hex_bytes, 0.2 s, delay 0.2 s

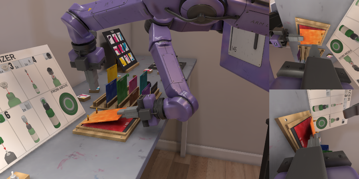R -45 355 804, -92 25 31, -23 -97 8, 1. L -130 245 777, 10 96 28, -95 0 32, 0. Base. Camera 1273, 0 32 95, 100 1 0

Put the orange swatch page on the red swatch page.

800800800800800800D3D800800800800800800FFF800800800
